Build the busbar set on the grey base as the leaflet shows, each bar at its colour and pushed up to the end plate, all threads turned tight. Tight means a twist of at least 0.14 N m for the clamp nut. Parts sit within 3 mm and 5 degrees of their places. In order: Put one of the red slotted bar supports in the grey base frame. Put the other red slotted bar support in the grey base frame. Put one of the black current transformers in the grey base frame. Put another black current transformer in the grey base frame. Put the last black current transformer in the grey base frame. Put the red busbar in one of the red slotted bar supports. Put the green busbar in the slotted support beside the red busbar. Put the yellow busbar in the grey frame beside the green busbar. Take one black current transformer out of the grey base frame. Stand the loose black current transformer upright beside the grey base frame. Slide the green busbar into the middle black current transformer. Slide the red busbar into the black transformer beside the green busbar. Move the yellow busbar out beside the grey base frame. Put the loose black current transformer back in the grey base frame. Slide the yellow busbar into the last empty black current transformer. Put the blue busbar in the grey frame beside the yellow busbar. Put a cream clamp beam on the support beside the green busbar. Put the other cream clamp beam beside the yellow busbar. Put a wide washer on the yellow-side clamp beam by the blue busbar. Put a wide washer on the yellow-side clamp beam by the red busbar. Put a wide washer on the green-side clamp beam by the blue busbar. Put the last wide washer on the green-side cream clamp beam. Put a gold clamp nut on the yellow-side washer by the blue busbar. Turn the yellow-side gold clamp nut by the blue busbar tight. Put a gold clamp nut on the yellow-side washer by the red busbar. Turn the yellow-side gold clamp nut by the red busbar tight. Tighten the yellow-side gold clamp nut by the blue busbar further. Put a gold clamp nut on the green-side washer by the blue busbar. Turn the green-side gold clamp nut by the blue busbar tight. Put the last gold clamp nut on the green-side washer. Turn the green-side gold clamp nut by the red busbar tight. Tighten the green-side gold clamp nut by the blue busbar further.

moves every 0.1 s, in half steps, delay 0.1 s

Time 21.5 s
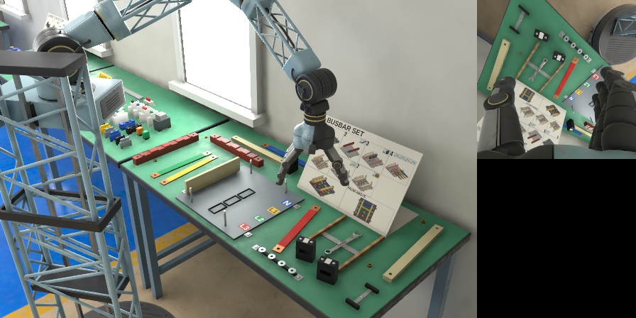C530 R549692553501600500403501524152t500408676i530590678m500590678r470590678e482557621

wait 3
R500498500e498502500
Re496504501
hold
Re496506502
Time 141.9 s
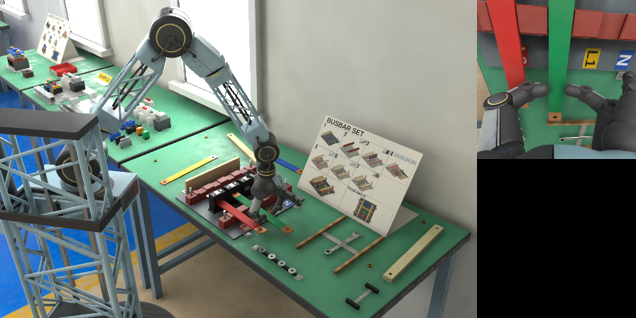C530 R519758594503600503576495565023t500476658i530622659m500522660r470622659e453594585

Rt500503497i500498502m500490494r500498502
Rt500509494i500493506m500481489r500493506
Rt500513492i500493506m500474485
Rt500514492i500492506r500492506
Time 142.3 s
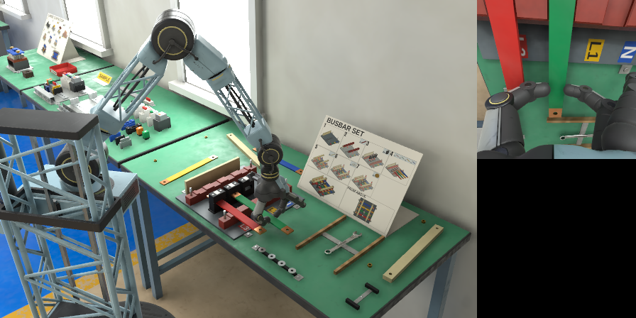C530 R521759592503600503576495565022t500477658i530622659m500522660r470622659e454594583

Rt500515492i500492506m500474485r500492506
Ri500492506r500492506
Ri500492505r500492505
R498496502i500492505r500492505
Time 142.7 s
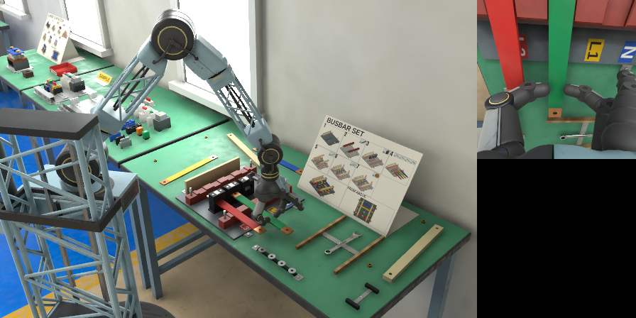C530 R521759592503600503576496565021t500477658i530611668m500522661r470611668e454594584

R495494507t500515491i500492505r500492505
R491494509i500492505r500492505
R488494514i500493504
R482494520
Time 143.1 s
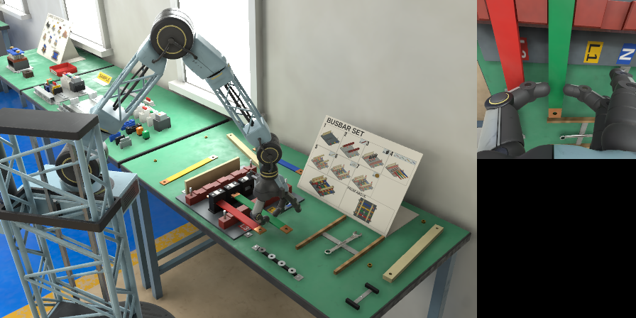C530 R520758593503600503576495565021t500477658i530603673m500522661r470602673e453594584

R477496525
R475498527
R477496527
R477496527
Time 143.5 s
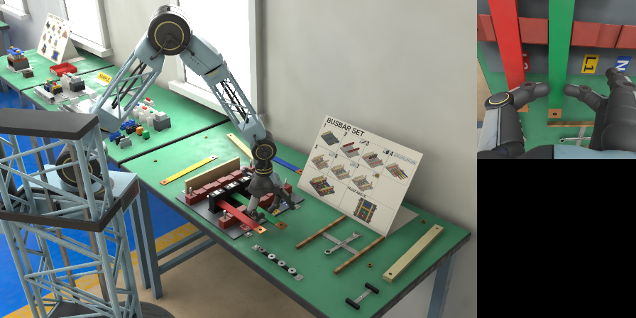C530 R516758598503600503576495565021t500477658i530599675m500522661r470599675e451592587

R479498523
R488500514
hold
hold
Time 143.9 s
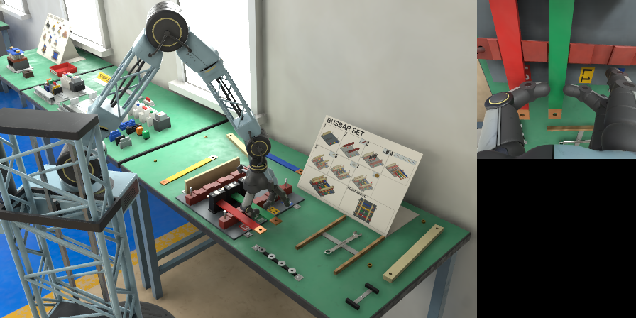C530 R512757602504600503576495565021t500477658i530598675m500522661r470599675e449591590

hold
Rt500508496i500499500m500486494
Rt500499500i500501500m500499500
Ri500501500m500501500
Rt500499500
Rt500498500i500499500m500502500
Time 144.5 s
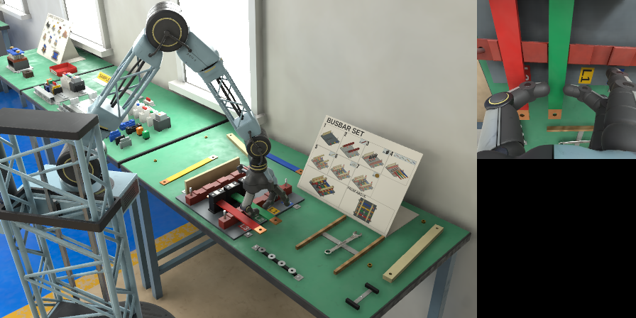C530 R512758603503600503576495565023t500476658i530599675m500522661r470599675e449591590

Rt500497500i500504497m500503500r500505497
Rt500497500i500511494r500511494
Ri500516490r500515491
Ri500514490m500500499r500513491
Ri500511491
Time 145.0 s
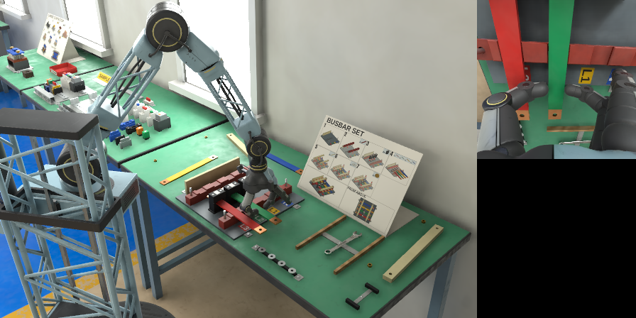C530 R512758603503600503576495565028t500474658i530610669m500525661r470610669e449591590

Ri500512490r500505496
Ri500511491r500505496
hold
Ri500506494r500505496
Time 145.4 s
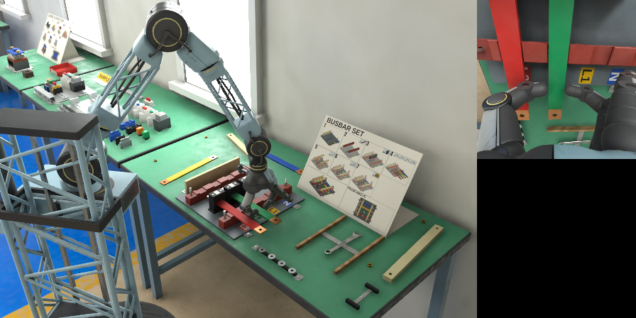C530 R512758603503600503576495565028t500473658i530618663m500524660r470615665e449591590

Ri500505496r500505496
R498488502t500498500i500505496m500503500r500505496
R495466505500498500500r500505495
R483454522500492500500i500503497r500505496
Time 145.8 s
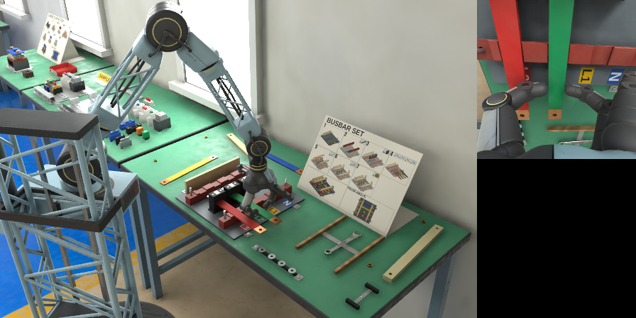C530 R512757603503600503576495565028t500473658i530622659m500525660r470620661e448590590

R466456549500482500500i500501499r500505496
R453466573498474502500
R444474584498468502500r500503497e462478521
R439482589500464500500r500501499
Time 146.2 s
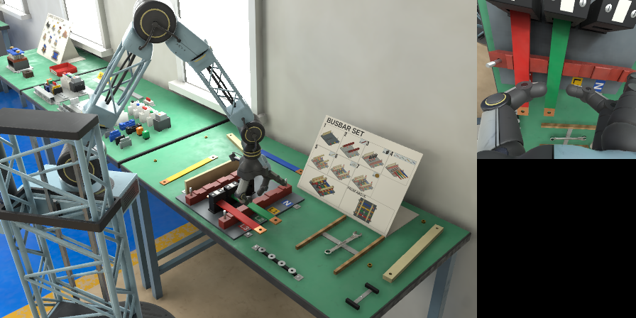C530 R506748612503600503567496574032t500471658i530625657m500527660r470624658e439584593

R437486589500460500500
R435492589498458502500
R437496589498456502500
R435498587500454502500
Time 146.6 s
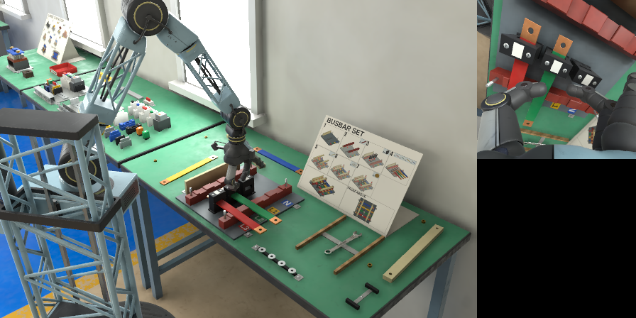C530 R492745632502600503543497590032t500471658i530625657m500527660r470625657e433581598

R433500589500452502500
R435504589498450500500
R435508587498450500500
R433508587500452502500
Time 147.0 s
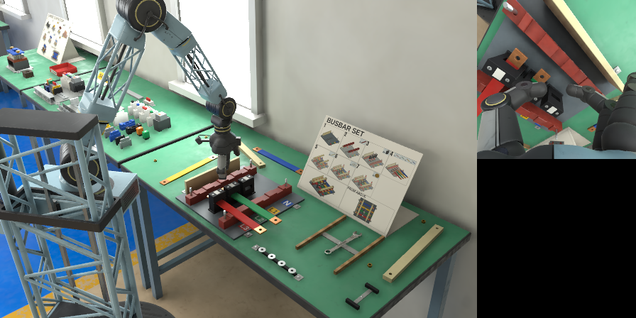C530 R479745651500600502509498600032t500471658i530625657m500527660r470625657e429580606

R432508585500452502500
R432510585500452500500
R430514586500452500500
R430518584500454500500
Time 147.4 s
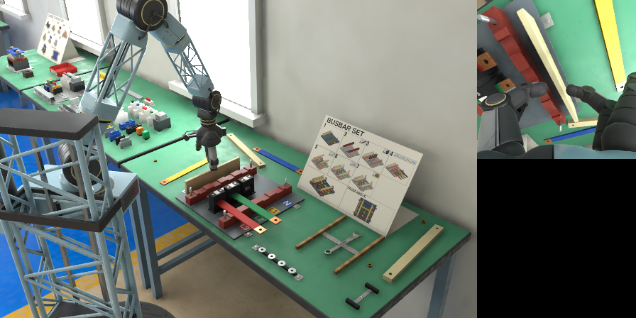C530 R462747672500600500468500595032t500471658i530625657m500527660r470625657e428583618

R432520583500456500500
R432524579500458500500
R435526573500460500500
R449528557500470500500
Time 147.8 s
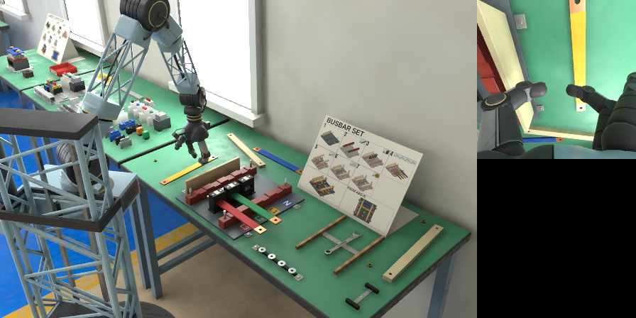C530 R449751688500600499442501581032t500471658i530625657m500527660r470625657e428586627

R466530537500482500500
R482526518502490500500
hold
hold
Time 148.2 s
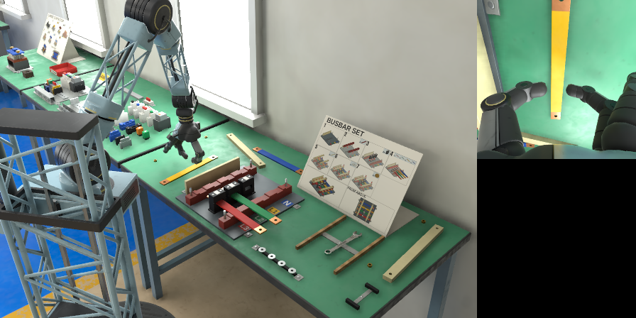C530 R441757697500600499429501571033t500471658i530625657m500527660r470625657e429591636

hold
hold
hold
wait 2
R500522500
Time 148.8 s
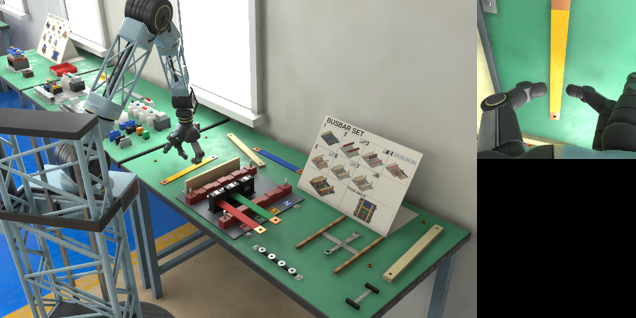C530 R441758697500600499429501570033t500471658i530625657m500527660r470625657e429591636

R500542500
R500548502
R500538500e514524526
R498526500e510516517
